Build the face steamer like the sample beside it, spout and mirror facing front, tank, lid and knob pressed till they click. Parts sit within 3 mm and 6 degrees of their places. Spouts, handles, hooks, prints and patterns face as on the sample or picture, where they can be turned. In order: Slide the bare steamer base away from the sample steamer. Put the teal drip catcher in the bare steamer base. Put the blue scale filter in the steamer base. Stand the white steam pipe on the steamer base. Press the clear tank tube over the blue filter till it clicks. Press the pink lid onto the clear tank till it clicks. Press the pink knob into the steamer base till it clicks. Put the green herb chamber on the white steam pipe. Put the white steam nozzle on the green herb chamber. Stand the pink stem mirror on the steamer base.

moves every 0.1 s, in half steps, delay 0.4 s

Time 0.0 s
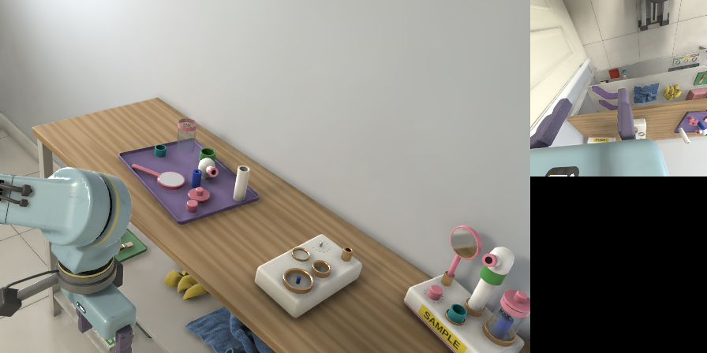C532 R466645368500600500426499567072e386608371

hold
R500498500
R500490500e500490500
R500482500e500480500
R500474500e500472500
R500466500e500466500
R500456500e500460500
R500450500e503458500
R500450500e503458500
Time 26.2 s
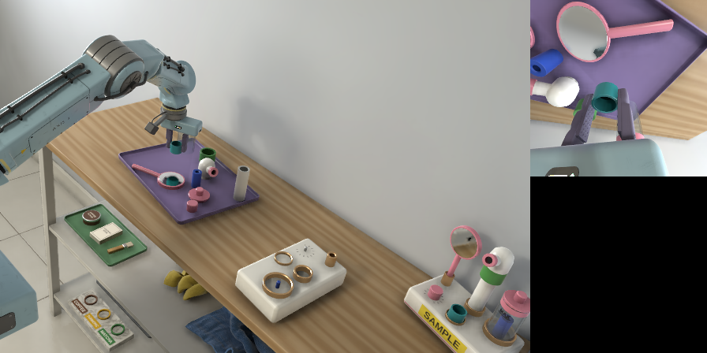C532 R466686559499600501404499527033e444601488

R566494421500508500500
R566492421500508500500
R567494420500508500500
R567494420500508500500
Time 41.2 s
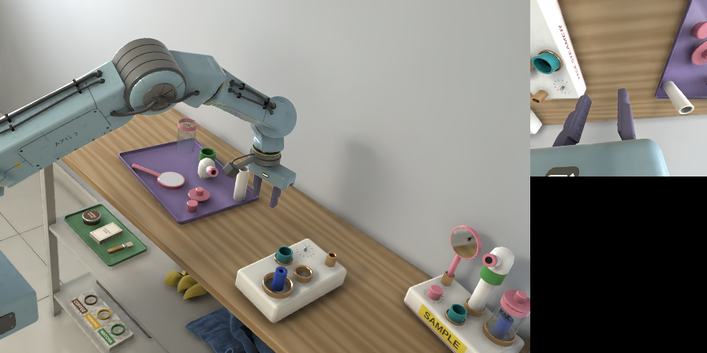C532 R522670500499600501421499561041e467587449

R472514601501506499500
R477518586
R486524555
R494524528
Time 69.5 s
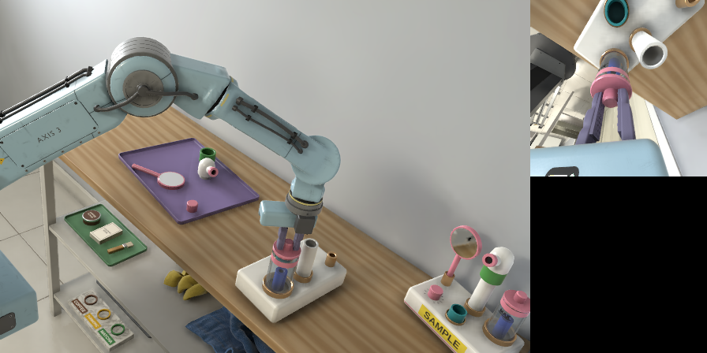C532 R541664448499600501599501513020e468581433

R500510500
hold
hold
R500514500
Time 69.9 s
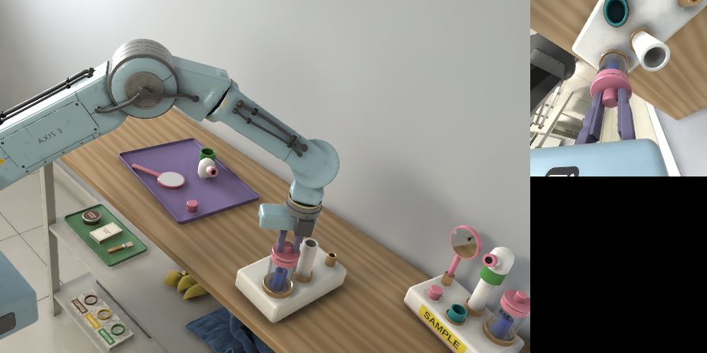C532 R541666448499600501599501513020e468581433

R500518500e503504494
R500522500e506506494
R500526500e506508497
R499528501
R500532500
R500536500
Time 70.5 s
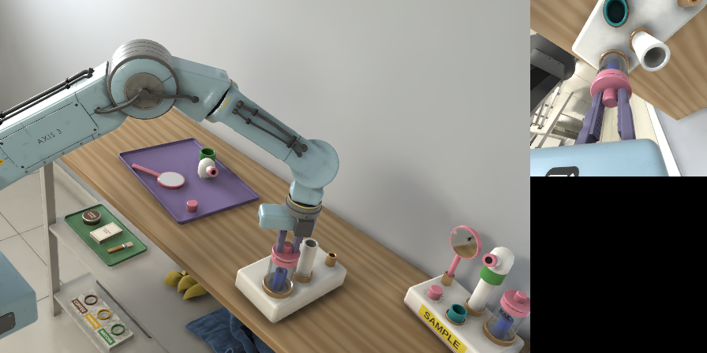C532 R541666448499600501599501513020e468581432

R500540500
R499544501
R499546501
R499548501
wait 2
R499524501
R499506501500500500511
R499500501
hold
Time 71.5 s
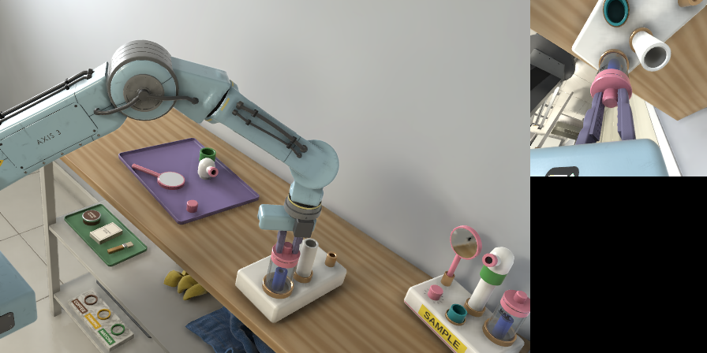C532 R540666448499600501599500513020e469582432

hold
hold
R501500501
R503496503
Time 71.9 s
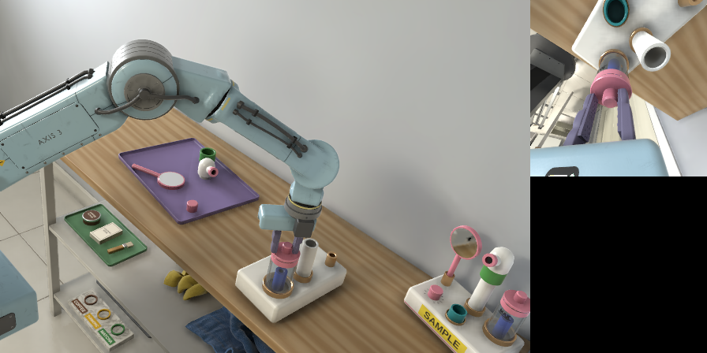C532 R541666448499600501599501513031e468581432

R501476504
R494458511
R471468539500502500500
R449494568500504500506
R441516581500504500500
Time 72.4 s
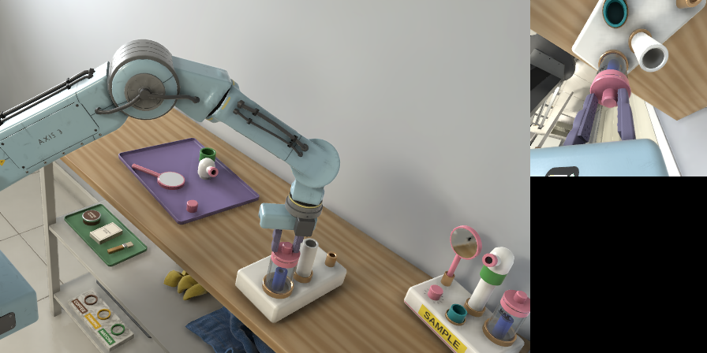C532 R541665448499600501599501513031e468581432

R442526578500506500500
R442532578500506500500
R442534578500506500500e481498541
R443538579500506500500e482502542
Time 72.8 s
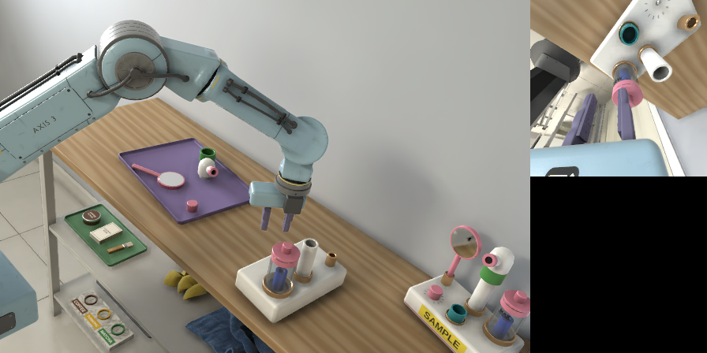C532 R532661461499600501599500511037e461575439

R444538578500506500500e482506545
R442538578500506500500
R443538576501506501500
R443538576501506501500
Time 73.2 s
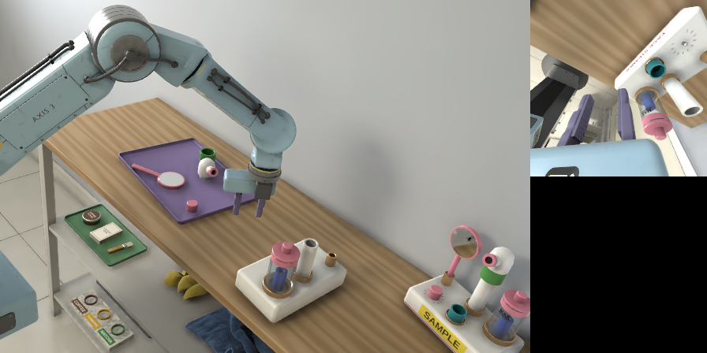C532 R519669478500600500600500506037e456574448

R444538578500506500500
R443540576500506500500
R444542575500506500500
R449546571500506500500
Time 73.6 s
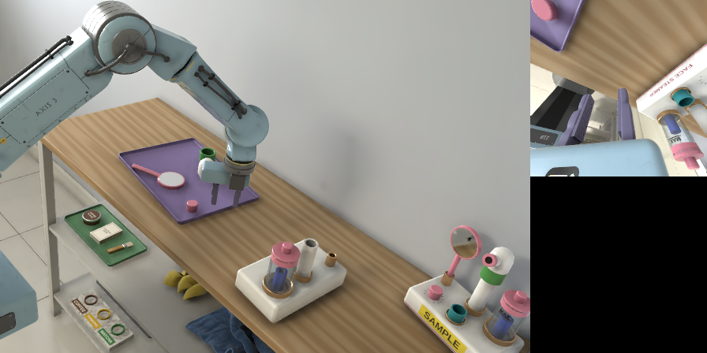C532 R507676493499600500600501502037e453576457

R452550565500504500500
R466544546
R484534524
R494524508
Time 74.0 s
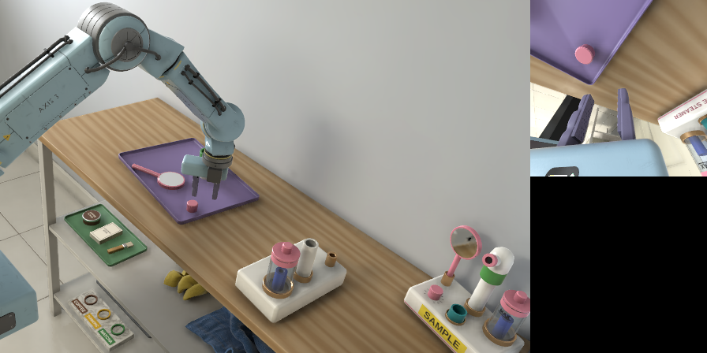C532 R495685510499600500600501497037e447580469

R497514503
hold
R500502500
hold
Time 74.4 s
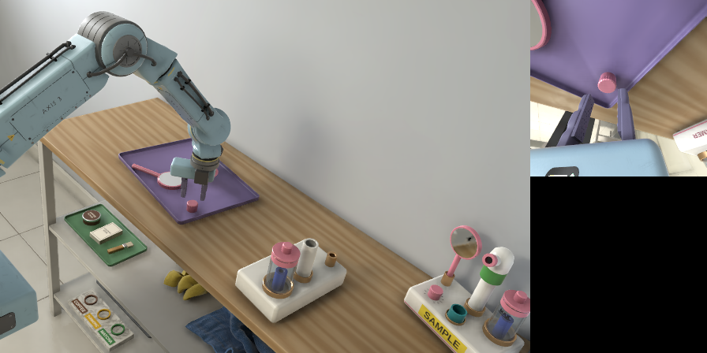C532 R489695518499600500600501496037e445588478

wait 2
R501518499
R500536497e516520502
R499536499
R496522498501500499500
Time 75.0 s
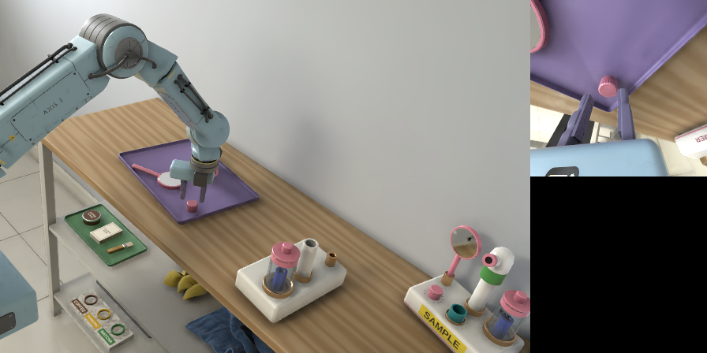C532 R488696518499600500600501496037e445588478

R496510501
hold
R500500500
R500500500500500500482
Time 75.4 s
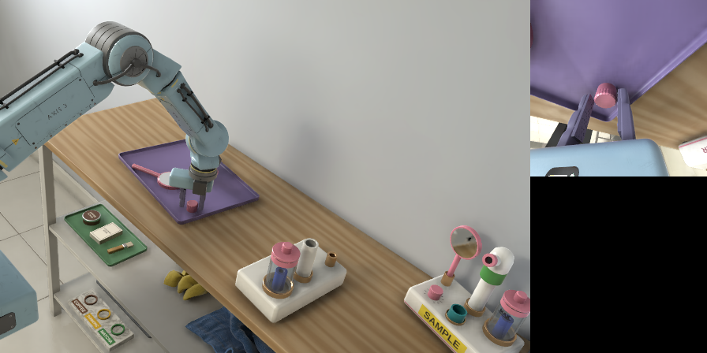C532 R488702518499600500600501496037e447592479

R500500500
hold
hold
R501496499
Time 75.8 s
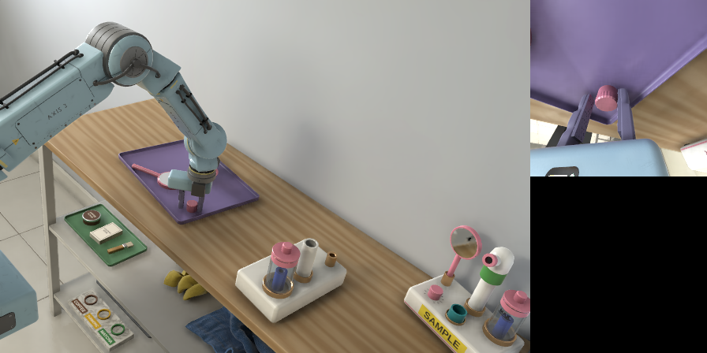C532 R488703518499600501600501496033e447592479

R509478495
R519458488500502500500
R543452473500508500500
R567458461499514501500
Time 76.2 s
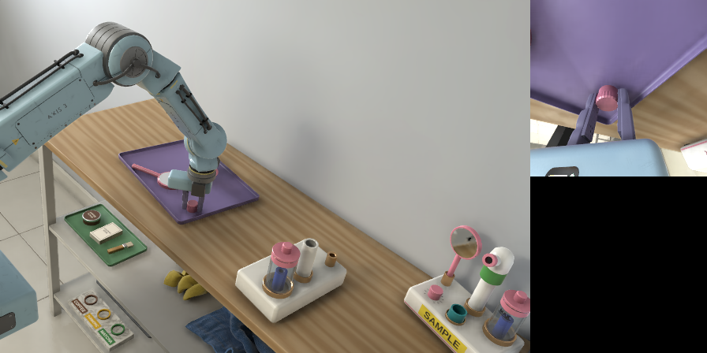C532 R488702518499600501600501496027e447592479

R580466451500518500500
R582472450500520500500
R583476451500522500500
R585478450500522500500
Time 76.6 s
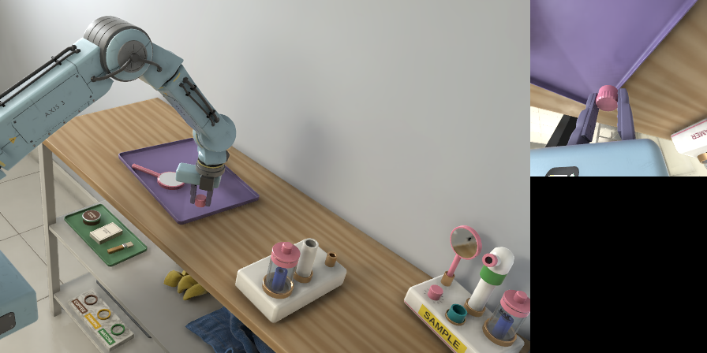C532 R495694514499600500600501492027e448588476

R585480450500520500500e543522464
R585482450500520500500
R585482450501522499500
R583484451501522499500
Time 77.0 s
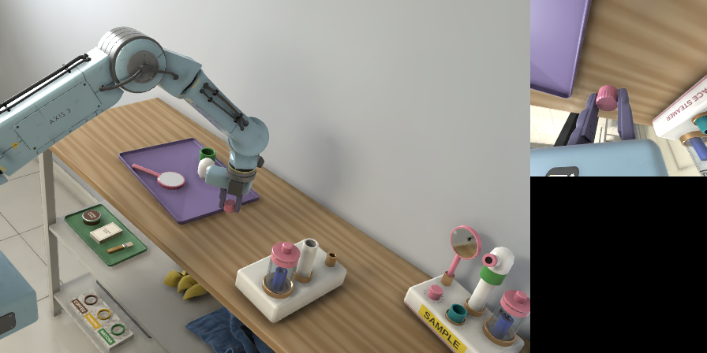C532 R516687501499600500597501474027e457590467

R585484450500520500500
R583488451500518500500
R575494457500516500500
R563502462500512500500
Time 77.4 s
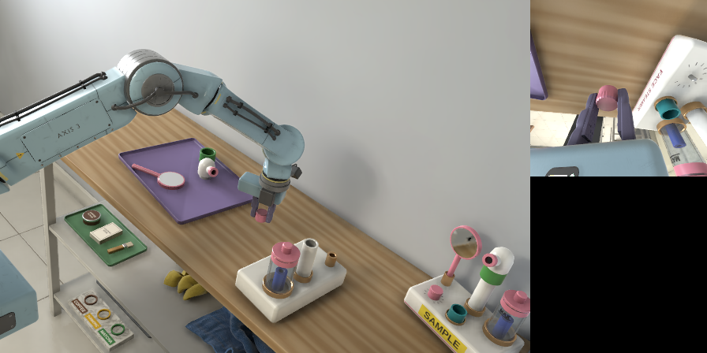C532 R535683490499600501591501458027e467598460

R553508469499508499500
R537516478
R521518491
R509514497
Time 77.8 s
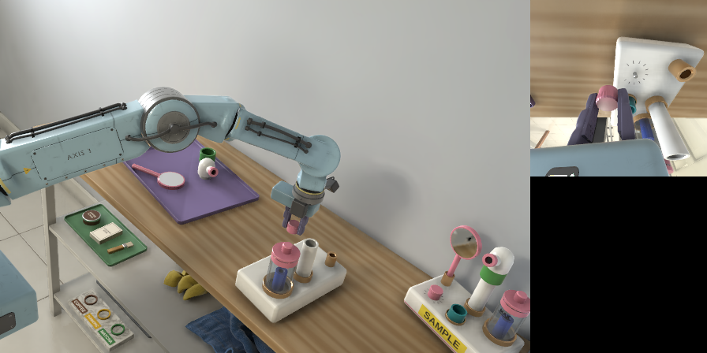C532 R550681481499600501586502448027e475608455

R503508500
R500504500
R500502500
hold
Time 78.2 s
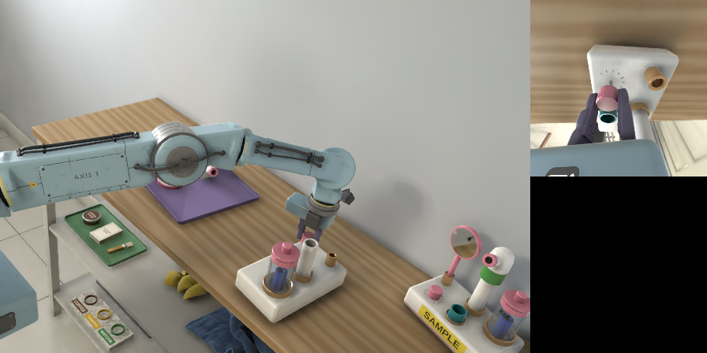C532 R557685477499600501584501446027e480622451

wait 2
R500502500
R500506500
R499510501
R500510503
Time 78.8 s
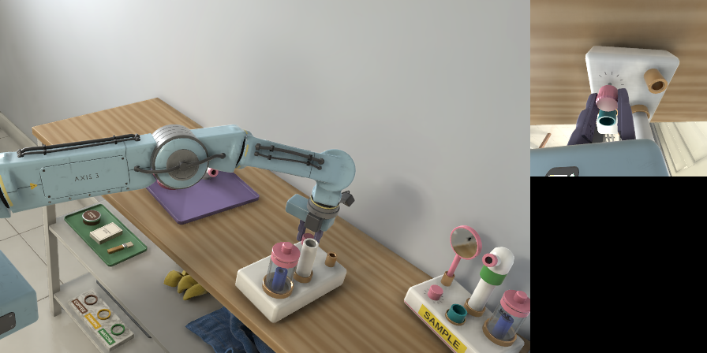C532 R557686477499600501584501446027e481624451

R501510501
R501512499
R500512500
R500512500
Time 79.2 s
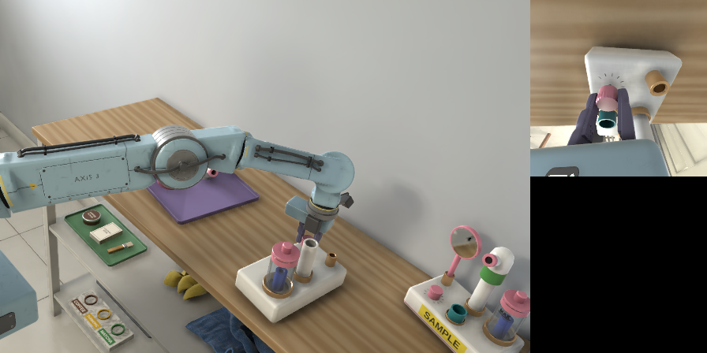C532 R557687477499600501584501446027e481624451

R500516500
R500512500
R500510500
hold
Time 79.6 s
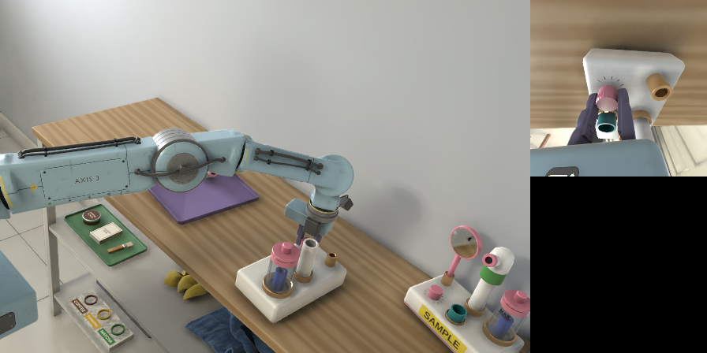C532 R557689477499600501584501446027e481626451

hold
R500514500
R500520500
R500524500
R500528500
R500534500
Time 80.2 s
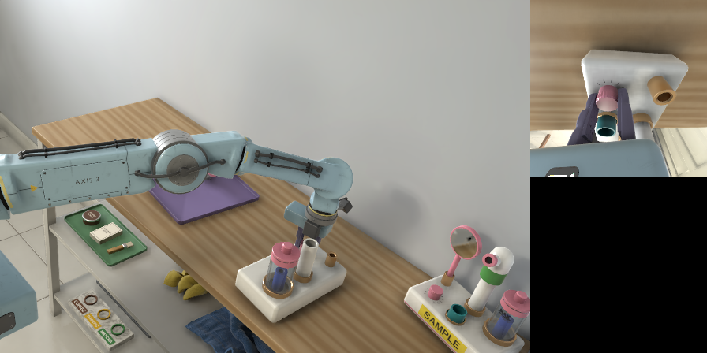C532 R557690477499600501584501446027e481626451

R500538500
hold
hold
R500520500
R500504500497502500511
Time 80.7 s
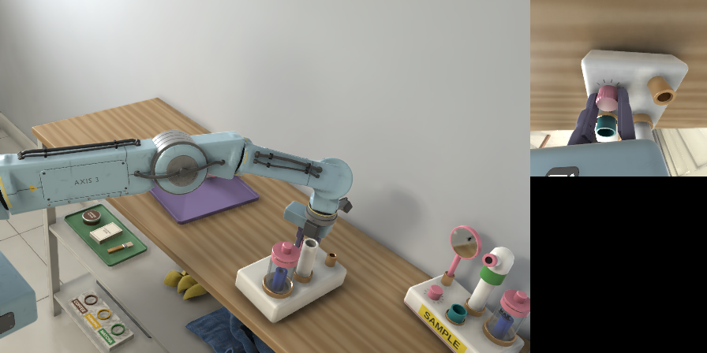C532 R557690477500600502584501446027e481627451

R500502500
R500502500500500500500
hold
hold
R503500500
